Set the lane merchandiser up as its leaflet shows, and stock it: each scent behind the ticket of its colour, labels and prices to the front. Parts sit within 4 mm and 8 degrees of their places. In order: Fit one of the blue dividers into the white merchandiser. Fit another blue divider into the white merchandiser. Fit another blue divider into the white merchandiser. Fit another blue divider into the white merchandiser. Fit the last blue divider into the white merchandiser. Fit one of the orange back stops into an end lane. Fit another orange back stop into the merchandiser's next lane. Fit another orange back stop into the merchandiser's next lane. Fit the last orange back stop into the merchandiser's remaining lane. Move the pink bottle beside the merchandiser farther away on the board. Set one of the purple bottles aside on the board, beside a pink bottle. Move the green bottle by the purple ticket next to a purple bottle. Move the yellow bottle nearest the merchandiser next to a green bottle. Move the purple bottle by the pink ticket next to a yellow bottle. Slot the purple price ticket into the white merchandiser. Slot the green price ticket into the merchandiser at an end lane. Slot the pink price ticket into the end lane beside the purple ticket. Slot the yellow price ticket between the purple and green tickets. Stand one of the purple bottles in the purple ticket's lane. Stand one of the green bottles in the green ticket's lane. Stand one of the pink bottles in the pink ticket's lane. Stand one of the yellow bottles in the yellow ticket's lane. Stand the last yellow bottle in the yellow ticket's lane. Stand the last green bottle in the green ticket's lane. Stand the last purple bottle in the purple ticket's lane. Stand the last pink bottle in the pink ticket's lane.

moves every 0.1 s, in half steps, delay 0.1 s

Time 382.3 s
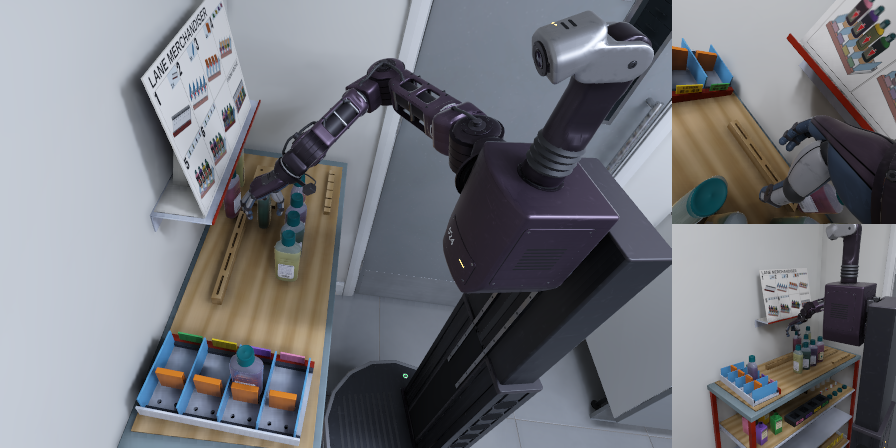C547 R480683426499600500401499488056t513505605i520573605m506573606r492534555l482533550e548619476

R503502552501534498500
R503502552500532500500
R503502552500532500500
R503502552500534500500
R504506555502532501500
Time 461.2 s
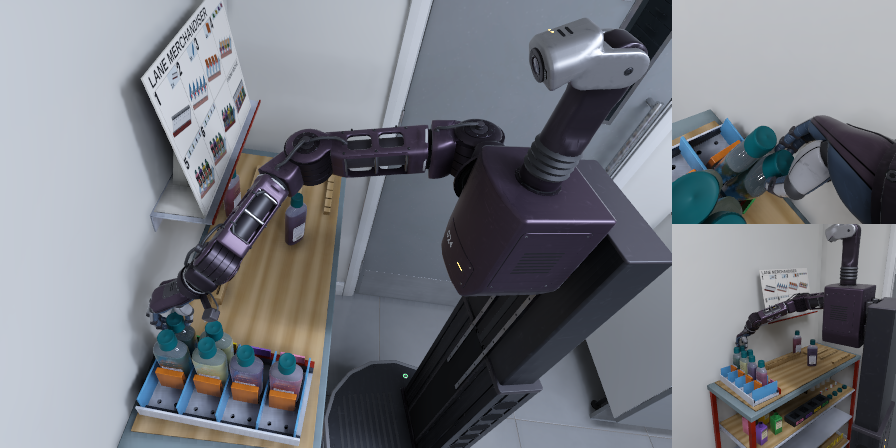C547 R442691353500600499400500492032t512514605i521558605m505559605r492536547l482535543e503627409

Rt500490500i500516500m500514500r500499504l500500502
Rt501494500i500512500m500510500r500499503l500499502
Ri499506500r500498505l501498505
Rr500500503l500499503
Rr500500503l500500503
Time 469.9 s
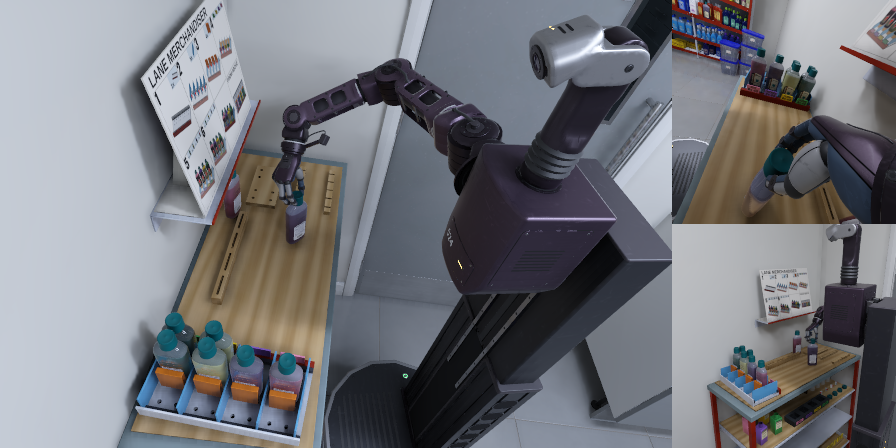C547 R497692448529594482447500415028t513517605i520558606m505558605r492533549l483532544e553620478

R494478451500510500500m500492498
R490480437500514500500m500492497r499501499l500501499
R487480427500514500500
R487480424500514500500
R488480420500516500500
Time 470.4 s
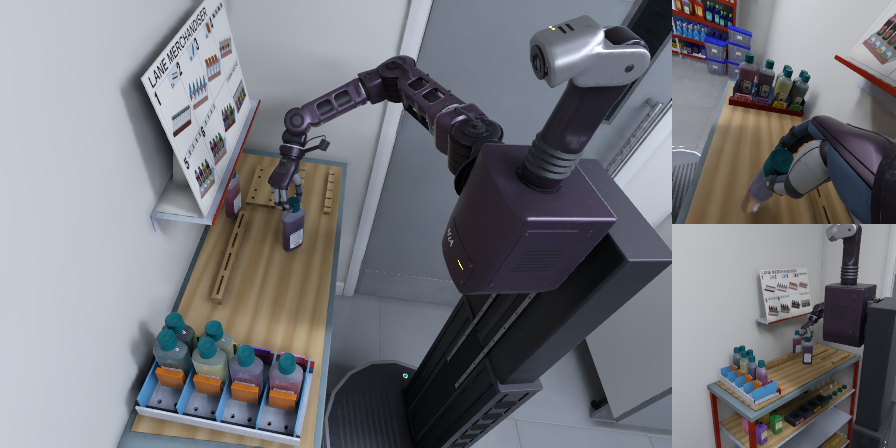C547 R495687434527594479438500421028t512517605i520557605m505558605r491535548l482534543e553618478

R488480420500516500500e481492495
R487480422499516502500
R487480422499516502500
R487480422500516500500
R488480423500516500500t502516496i498493498r500501499l500501500
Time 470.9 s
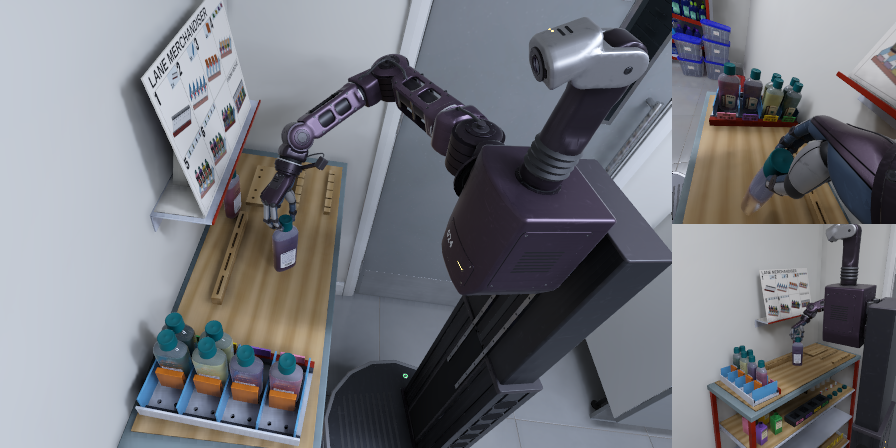C547 R491682413523594476428500431028t512517605i520557605m505558605r491535548l482534543e546617475

R488478423500516500500
R490478421498518499500
R490478421498518499500e453486472
R491482423500518500500
R491482420500518500500
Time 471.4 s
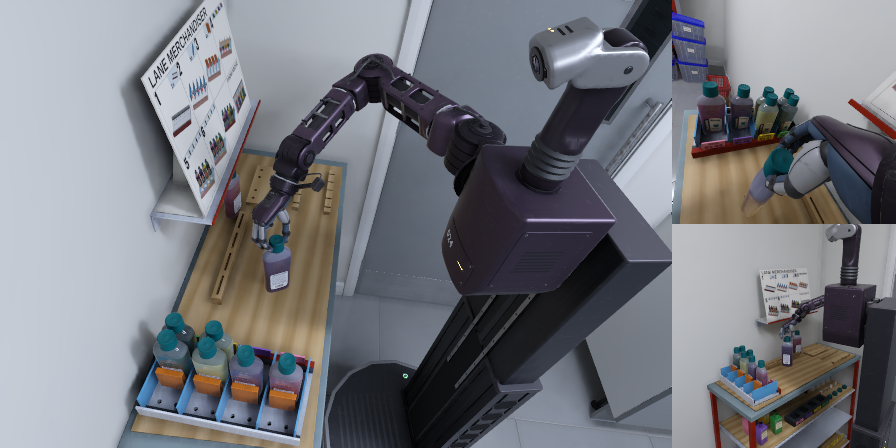C547 R487677393520594472418501443028t513517604i519557605m505558605r491536547l482535543e534615468

R493484421500520500500
R493484424499522502500
R497484425499522502500
R501486423500522500500
R500488422500524500500e450514441
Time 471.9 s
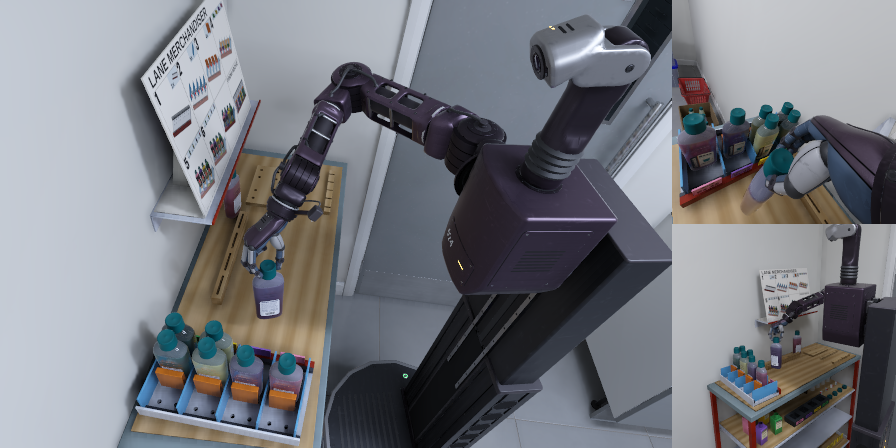C547 R485673372514594469409500459028t513517604i519557605m505558605r491536547l482535543e521619456

R496490424500526500500e451512434
R492492431499526502500e457514433
R490494440499526502500
R490498453500524500500
R491500461500518500500
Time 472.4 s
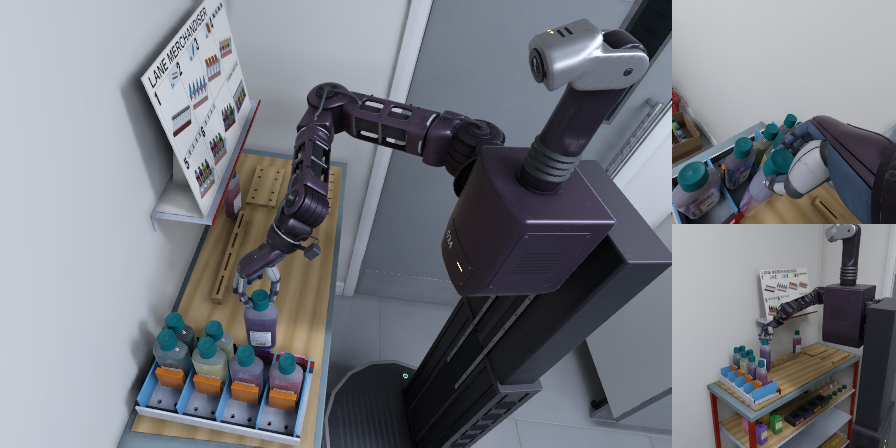C547 R483672354507594466402500481028t513517604i519557605m505558605r491536547l482535543e510622439

R494510469500514500500
R498522480500508500500
R500532490500504500500
R501534496
R503534500
